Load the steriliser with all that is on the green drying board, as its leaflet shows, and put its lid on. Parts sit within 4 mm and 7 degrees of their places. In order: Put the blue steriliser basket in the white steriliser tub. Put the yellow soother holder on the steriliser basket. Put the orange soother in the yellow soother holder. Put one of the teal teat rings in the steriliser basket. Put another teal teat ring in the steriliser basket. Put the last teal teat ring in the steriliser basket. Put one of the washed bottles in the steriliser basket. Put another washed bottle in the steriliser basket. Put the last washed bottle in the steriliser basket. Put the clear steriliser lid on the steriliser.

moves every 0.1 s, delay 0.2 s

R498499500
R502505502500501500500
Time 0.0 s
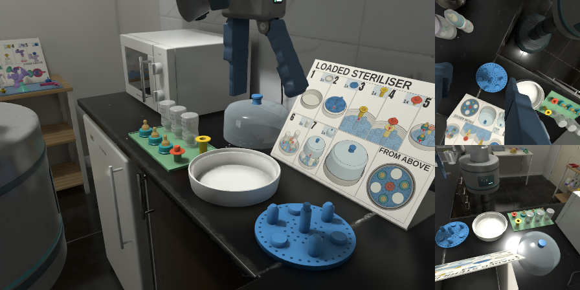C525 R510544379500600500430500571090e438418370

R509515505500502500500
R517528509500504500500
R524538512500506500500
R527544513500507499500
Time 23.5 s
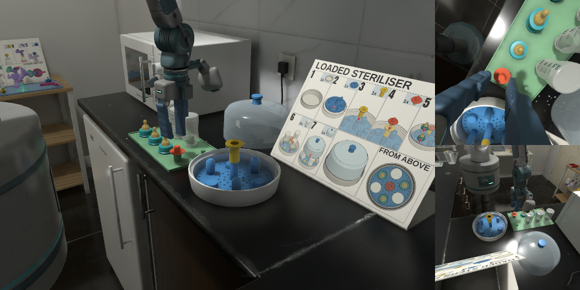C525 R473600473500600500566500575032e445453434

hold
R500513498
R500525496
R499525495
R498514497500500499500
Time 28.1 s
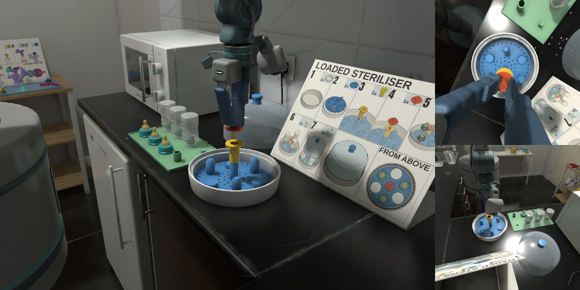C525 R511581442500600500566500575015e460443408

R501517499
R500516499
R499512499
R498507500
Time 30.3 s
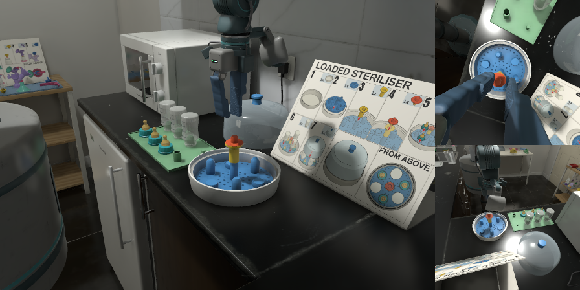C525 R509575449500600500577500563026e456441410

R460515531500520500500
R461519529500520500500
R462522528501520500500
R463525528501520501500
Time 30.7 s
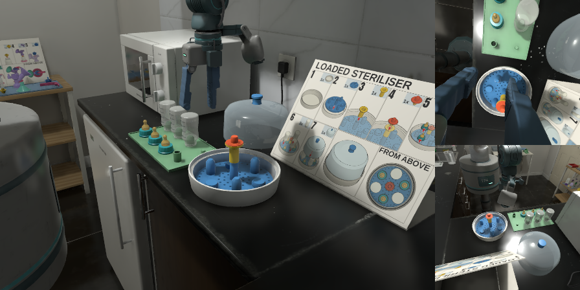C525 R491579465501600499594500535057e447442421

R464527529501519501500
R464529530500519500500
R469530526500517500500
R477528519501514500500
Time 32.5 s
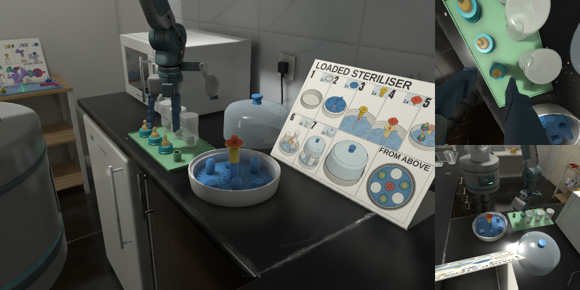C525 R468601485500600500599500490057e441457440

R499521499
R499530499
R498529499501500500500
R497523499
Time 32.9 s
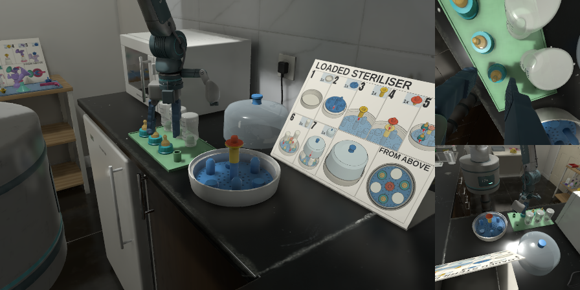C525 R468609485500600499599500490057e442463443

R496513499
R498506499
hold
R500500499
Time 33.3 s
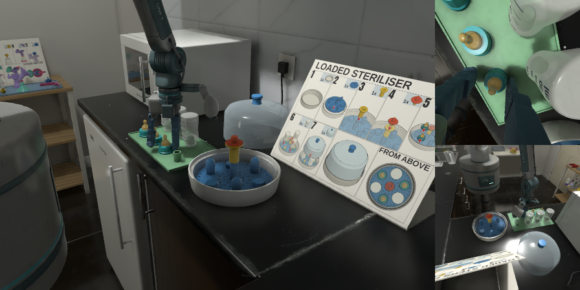C525 R467617485500600500599500490057e443468445

hold
R500499499500500500477
hold
R500499498
hold
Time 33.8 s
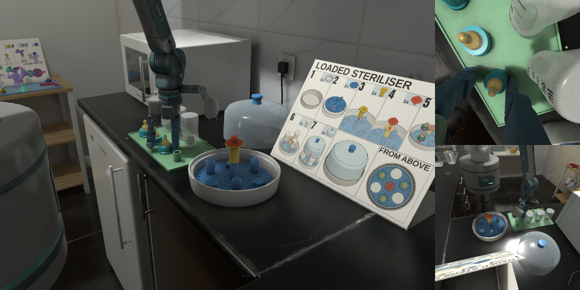C525 R467617486500600500599500490057e443469445

hold
hold
hold
hold
R500489499
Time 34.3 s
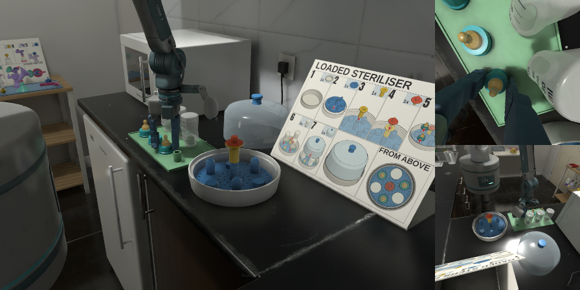C525 R467617485500600500599500490041e443468445

R503478497
R514473490500499500500
R526476482500497500500
R538481477500496500500
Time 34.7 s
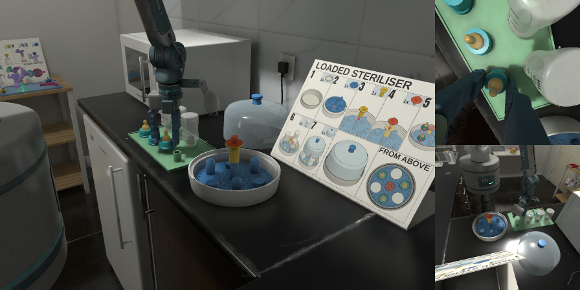C525 R469610484500600500600500490041e443463442

R543485474500496500500
R545488473500496500500
R546489472500495500500
R546489472499495500500
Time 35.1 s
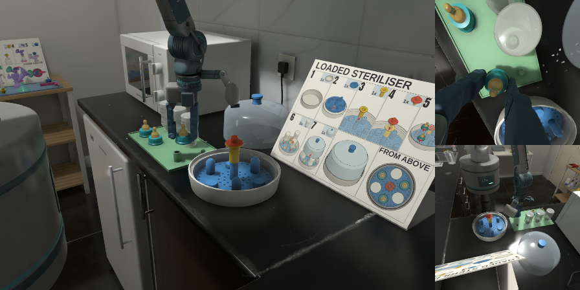C525 R486604474500600501600500497041e452459433

R545490473499496499500
R544493473500496499500
R542497474500496499500
R533504480500497500500
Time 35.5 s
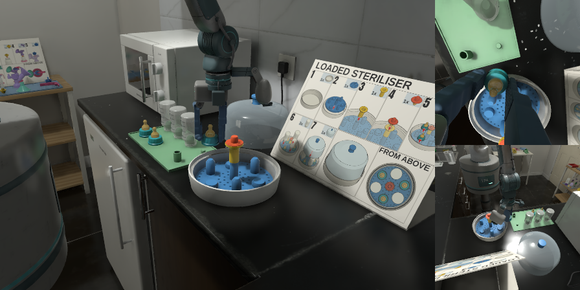C525 R505601463500600500600500503041e462460424

R521510487500498499500
R509510494500499499500
R501506499
R498501500
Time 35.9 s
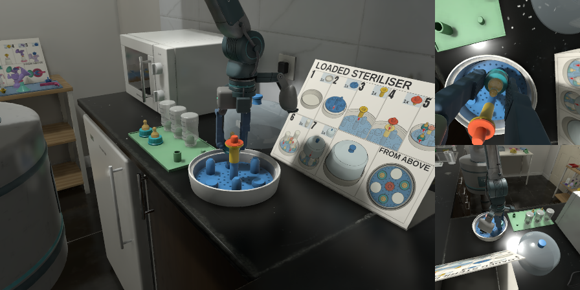C525 R515604457500600500600500507041e468464420

hold
hold
hold
hold
hold
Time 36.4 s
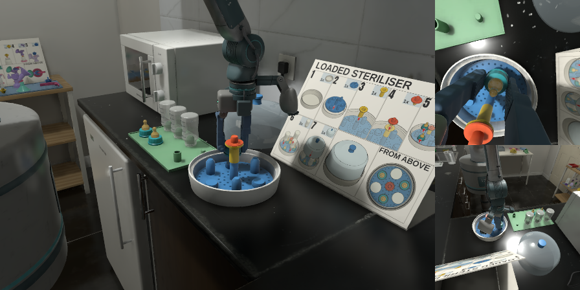C525 R515605457500600500600500507041e468464420

R498499501
hold
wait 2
R498506500501500498500
R498514500501500496500
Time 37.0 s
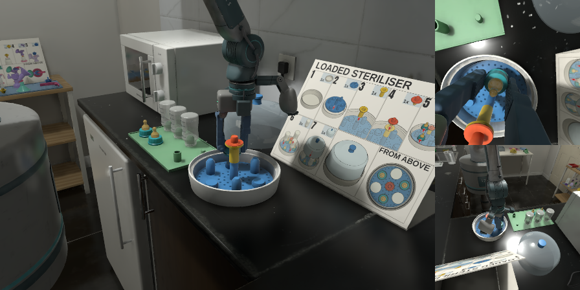C525 R515605457500600500600500507041e468465421

R498519500501500497500
R499518500
R500513500
R499508499
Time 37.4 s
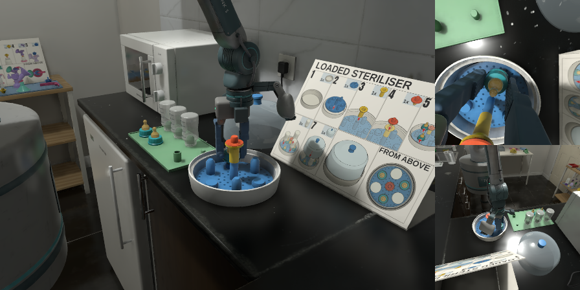C525 R515611457503600501600497507041e469469422

R499503499
hold
hold
R499499500500500499511
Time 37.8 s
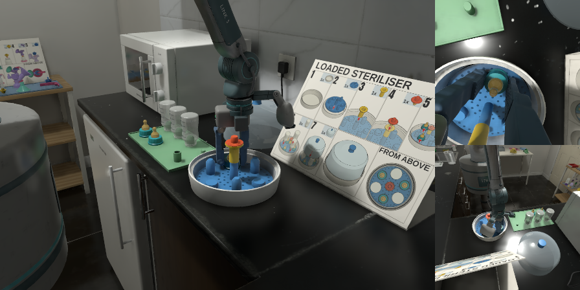C525 R515614457503600502600497507041e470471423

hold
hold
hold
hold
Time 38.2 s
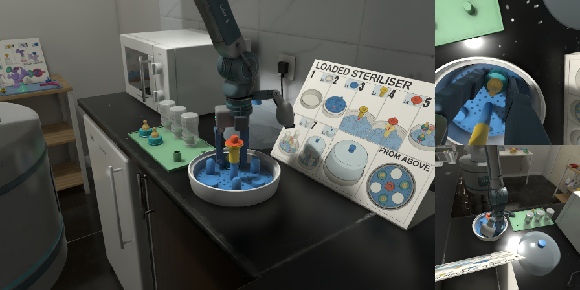C525 R515614457504600501600496507052e470470423

hold
R500492499
R501481499
R500468501500498500500
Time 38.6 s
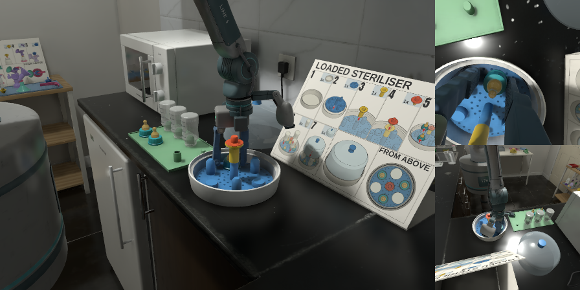C525 R515614457504600501600496507052e470470423

R496457502500495501500
R487458508500491501500
R473469515500486500500
R463482522499482500500
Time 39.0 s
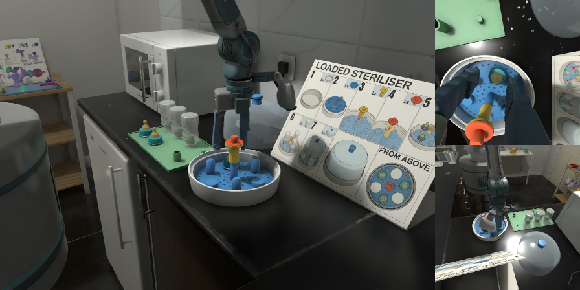C525 R513599459503600502599497513052e465459420

R458490525499481501500
R458494524499481501504
R459497523500481501500
R460498523500481501500
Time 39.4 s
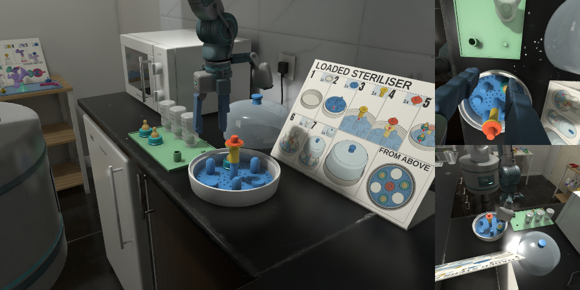C525 R497594469503600502592497539052e455453425

R460498523500481501500
R460498523500481501500
R461499523500482501500
R462499524499482501500
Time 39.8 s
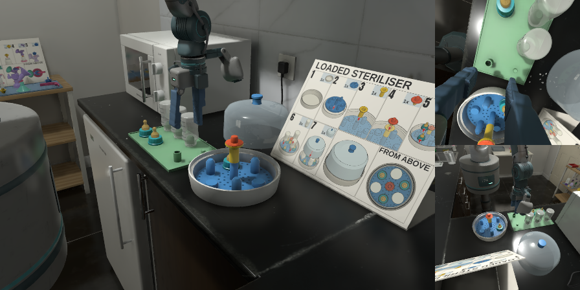C525 R481593479502600502578498563056e446452432

R463499526499481501500
R464500528500481501500
R464501529500481501500
R466503532500482500500
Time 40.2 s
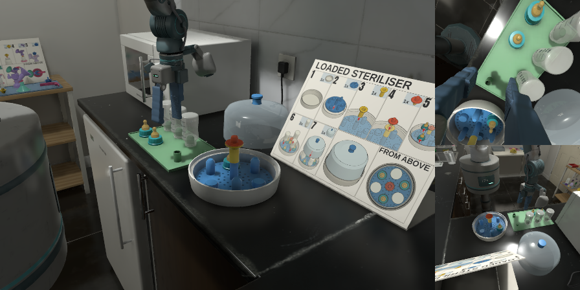C525 R466593490501600500558499582056e437453439

R470505536500482500500
R477511533500483501500
R488516526501487501500
R496516515501492501500
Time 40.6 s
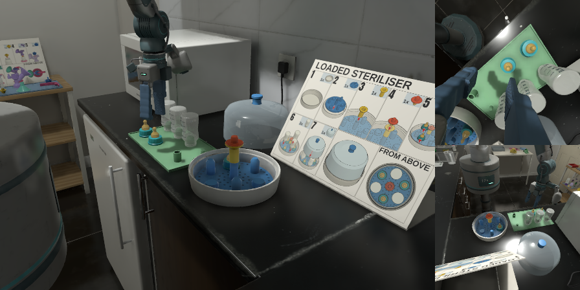C525 R453596505500600499534501594056e429459447

R500509506
R500503500501499500500
hold
hold
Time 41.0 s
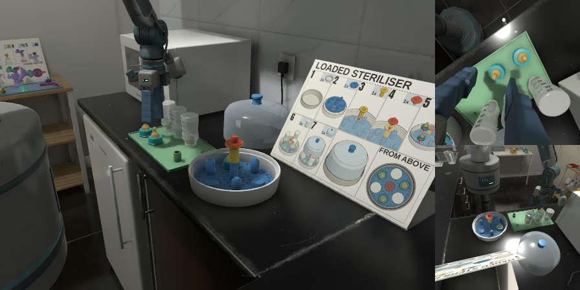C525 R452601509500600500527500596056e429465450

hold
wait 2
R501498498
R502498497
hold
